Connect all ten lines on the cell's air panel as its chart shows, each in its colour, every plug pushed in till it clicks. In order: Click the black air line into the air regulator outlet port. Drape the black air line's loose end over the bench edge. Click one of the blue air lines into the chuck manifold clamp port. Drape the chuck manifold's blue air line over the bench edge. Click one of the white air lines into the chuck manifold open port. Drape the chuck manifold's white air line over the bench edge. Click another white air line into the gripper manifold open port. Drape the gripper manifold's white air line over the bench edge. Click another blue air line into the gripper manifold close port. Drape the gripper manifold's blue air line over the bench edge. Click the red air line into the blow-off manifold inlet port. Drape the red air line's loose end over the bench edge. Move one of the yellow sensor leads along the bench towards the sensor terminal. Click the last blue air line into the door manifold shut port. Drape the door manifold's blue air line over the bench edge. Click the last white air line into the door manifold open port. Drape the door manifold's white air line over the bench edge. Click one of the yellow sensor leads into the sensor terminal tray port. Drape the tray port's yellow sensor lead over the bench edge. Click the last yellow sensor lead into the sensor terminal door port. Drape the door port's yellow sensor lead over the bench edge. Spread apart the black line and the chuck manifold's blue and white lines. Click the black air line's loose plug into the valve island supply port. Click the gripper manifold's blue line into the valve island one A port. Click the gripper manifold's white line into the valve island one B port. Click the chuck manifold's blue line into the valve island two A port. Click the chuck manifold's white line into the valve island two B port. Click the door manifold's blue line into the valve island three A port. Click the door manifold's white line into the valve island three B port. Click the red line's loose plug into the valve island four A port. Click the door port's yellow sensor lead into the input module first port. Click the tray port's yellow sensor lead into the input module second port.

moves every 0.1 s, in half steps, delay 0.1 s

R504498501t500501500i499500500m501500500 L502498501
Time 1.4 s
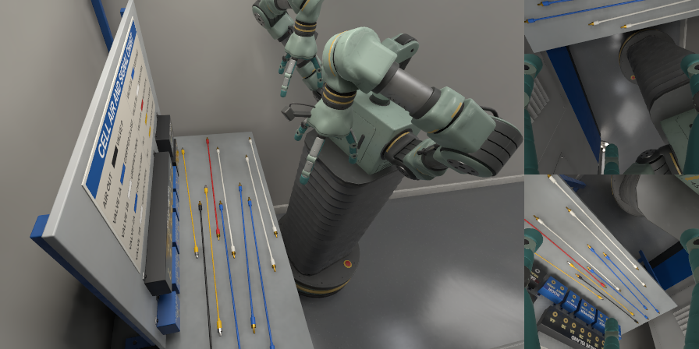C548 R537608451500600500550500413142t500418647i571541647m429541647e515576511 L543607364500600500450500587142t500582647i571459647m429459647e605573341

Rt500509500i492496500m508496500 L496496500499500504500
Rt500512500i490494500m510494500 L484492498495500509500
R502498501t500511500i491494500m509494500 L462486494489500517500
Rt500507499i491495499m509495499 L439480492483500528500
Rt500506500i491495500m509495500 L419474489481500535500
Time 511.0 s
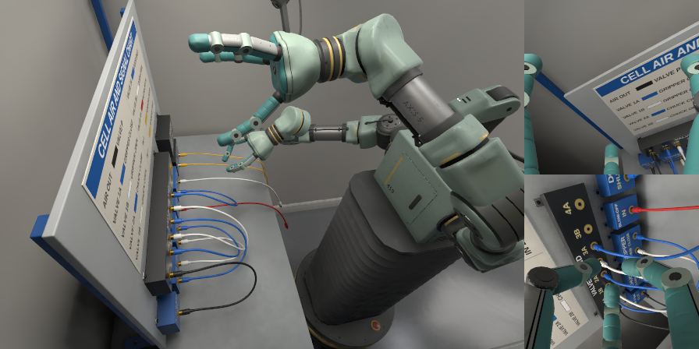C548 R491654399424560477559552438026t500479647i518510647m482511647e544666463 L488550337404517479479500598142t500582647i571459647m429459647e591569305

R548518544477526465500
R550518544477526467500
R550518542477526467500
R550518542477526467500
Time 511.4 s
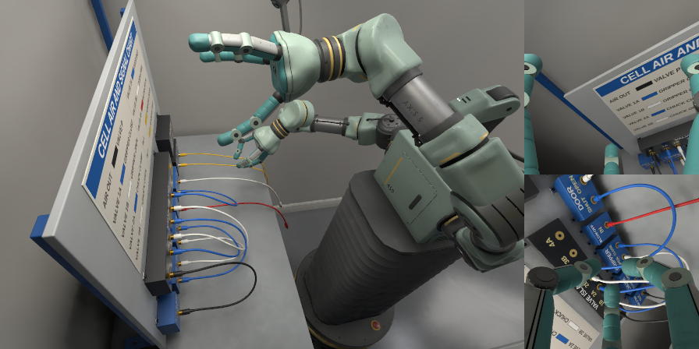C548 R499658407433571478557530424026t500479647i518510647m482511647e546659474 L488550337404517479479500598142t500582647i571459647m429459647e591569305

R548518542477526465500
R548518542477526465500e526480549
R548518542477526467500
R548522542477526467500
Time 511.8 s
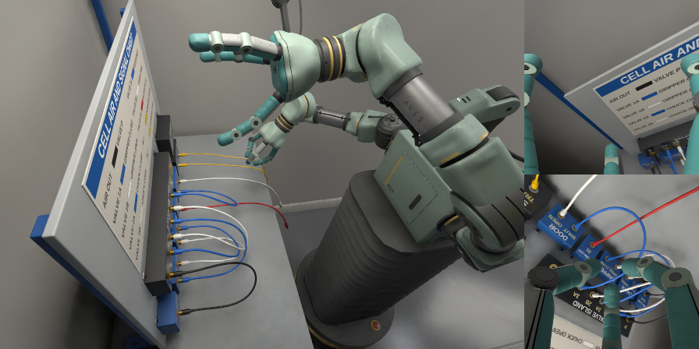C548 R508662415445581478548508412026t500479647i518510647m482511647e551654484 L488550337404517479479500598142t500582647i571459647m429459647e591570305

R548528542477526469500
R548538542477526469500
R548552544477528471500
R548566544475530471500
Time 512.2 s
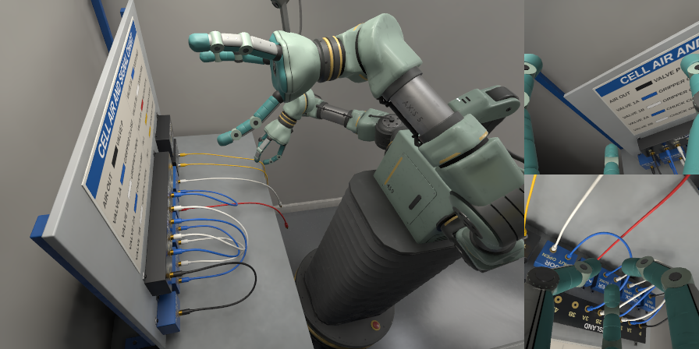C548 R516669422457586474533488406026t500479647i518510647m482511647e560655494 L488550338404517479479500598142t500582647i571459647m429459647e591570305

R546576544475530473500e576544557
R548584542475530473500e582544555
R546586542477530475500e588538556
R548588542477532475500e594522556
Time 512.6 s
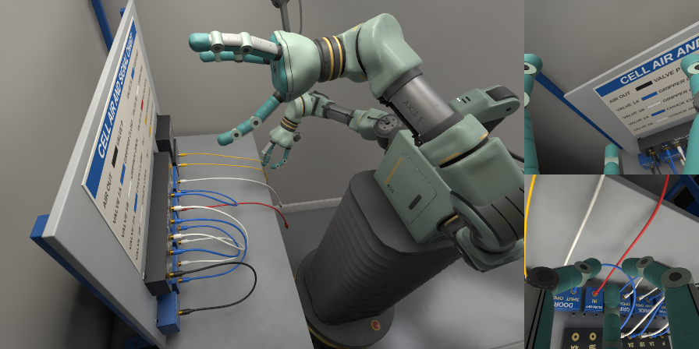C548 R524683430466588468511470405026t500479647i518510647m482511647e574661505 L488550338404517479479500598142t500582647i571459647m429459647e591570305

R546586544475532475500e600508556
R548586544475532473500
R548588544475532473500e594460554
R548588544477532473500e580426549
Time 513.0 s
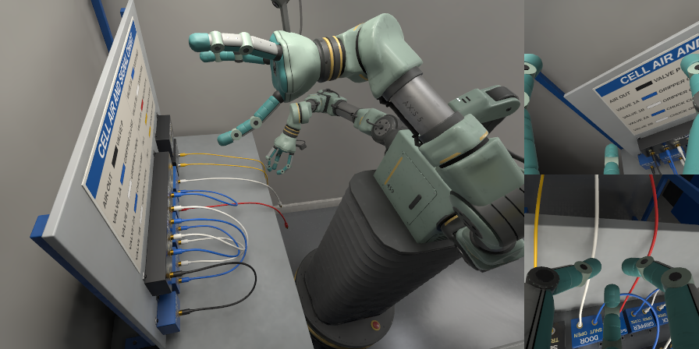C548 R532699438473588460488456411026t500479647i518510647m482511647e591660515 L488550338404517479479500598142t500582647i571459647m429459647e591570305

R546588542475530475500
R544586540475530475500
R539586530475528477500
R533586519475528479500
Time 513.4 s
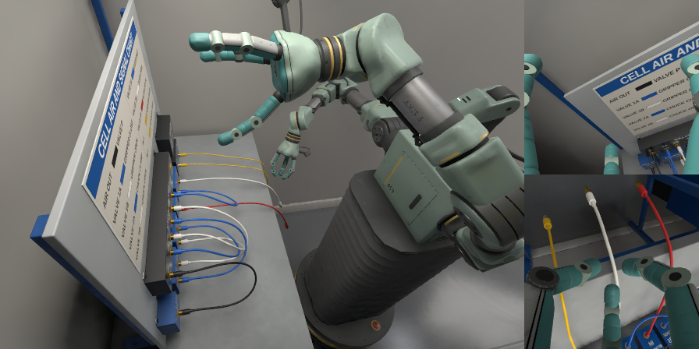C548 R539714444478585452465447422026t500479647i518510647m482511647e599642520 L488550338404517479479500598142t500582647i571459647m429459647e591570305

R522584503475524481500
R514580493475522483500
R509572482479516485500
R507560480481514487500
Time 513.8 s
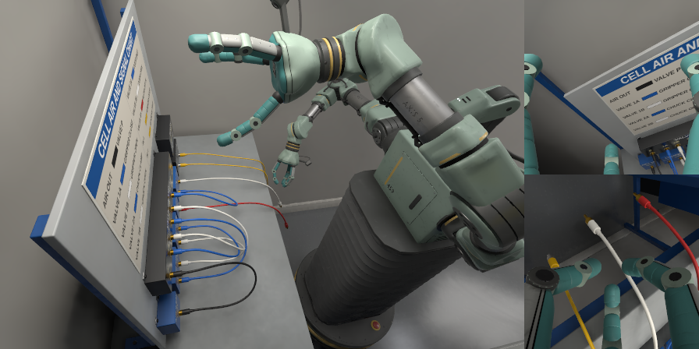C548 R542729444480579443449441437026t500479647i518510647m482511647e602652520 L488550337404518479479500598142t500582647i571459647m429459647e591570305

R505542482486510491500
R505528488490508496500
R502514492496504498500
hold
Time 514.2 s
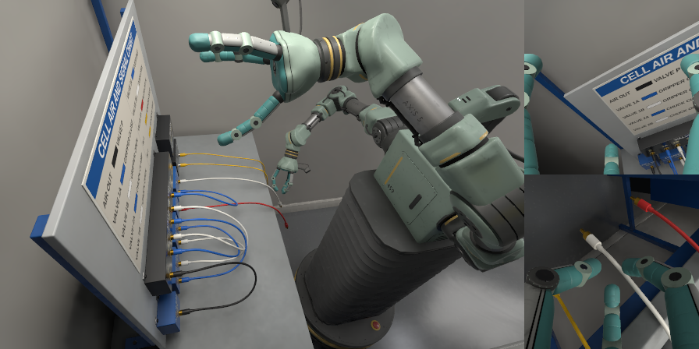C548 R542735442480576438444439444026t500479647i518510647m482511647e604661519 L488550337404517479479500598142t500582647i571459647m429459647e591570305

R502498498
hold
hold
R502502496
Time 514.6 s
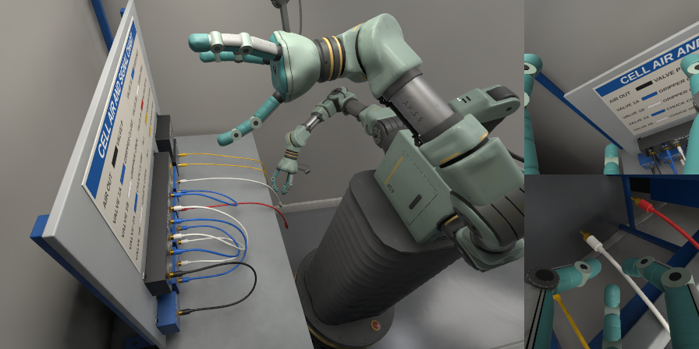C548 R542736441480576438444440444026t500479647i518510647m482511647e604662518 L488550337404517479479500598142t500582647i571459647m429459647e591570305

R502510492
R501522486
R501532482500500502500
R499538480
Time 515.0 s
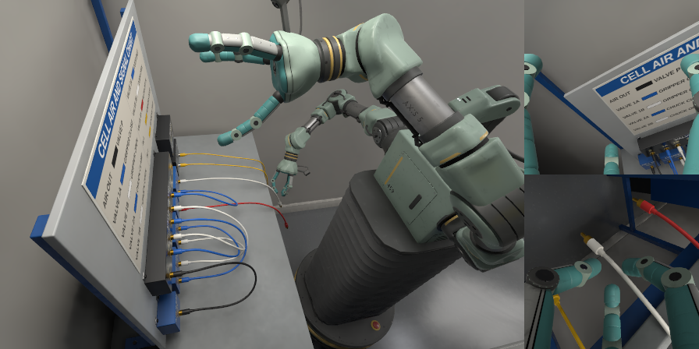C548 R542739440480576438444439443026t500479647i518510647m482511647e604667517 L488550337404517479479500598142t500582647i571459647m429459647e591570305

R501538480
R501530482
R501522488
R502512492
